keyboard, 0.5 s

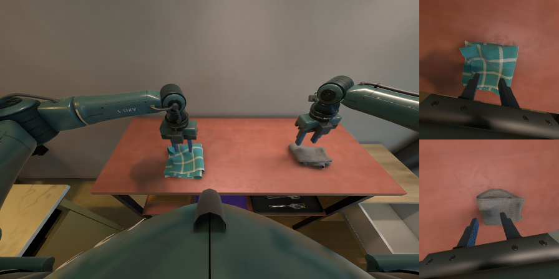R 368 393 359, 14 99 1, 99 -14 8, 48. L -98 406 331, 0 100 0, 100 0 -2, 42. Base. Head 0 47. Camera 1266, 0 73 68, 100 0 0

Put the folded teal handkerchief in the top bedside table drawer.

R> a3 f18 s4 l4 L> d51 f11 s4 j2
